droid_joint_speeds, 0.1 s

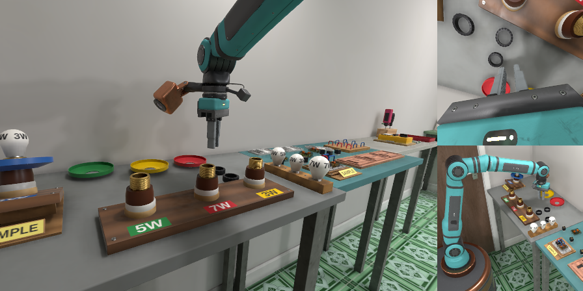R joints 4 10 99 0 71 -44, 742 -50 858, 0 -1 -100, -64 77 0, 18. Camera 226 237 978, 84 -50 -21, -50 -87 5

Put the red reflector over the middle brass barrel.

[-0.13, 0.34, -0.35, 0.01, -0.02, -0.33, 0.84]
